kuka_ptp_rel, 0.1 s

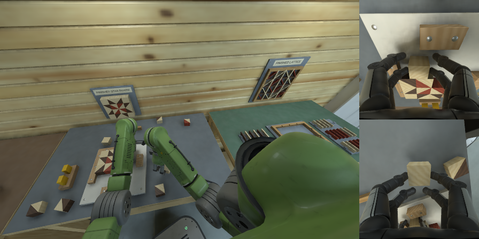R joints -16 -39 85 70 110 159 -10, 401 -110 80, 0 -1 -100, -72 70 0, 40, tips 18 -27 147, 18 29 147, -18 15 143, -18 -15 143. L joints -24 20 36 53 113 141 124, 574 29 48, 8 19 -98, -93 38 0, 54, tips 18 35 146, 18 -35 146, -18 -30 146, -18 30 146. Torso joints 702. Base. Camera 104 -42 712, 62 -36 -70, -50 -86 0

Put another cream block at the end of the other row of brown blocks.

R: PTP_REL {A1 0.01, A2 -0.54, A3 1.82, A4 -1.07, A5 -0.73, A6 0.78, A7 -0.74}
R: GRIP(25.1)
L: GRIP(54.2)
L: SET_middle({middle_x 0.0, middle_y -1.6, middle_z -0.5})
L: SET_ring({ring_x 0.0, ring_y 1.2, ring_z 0.1})
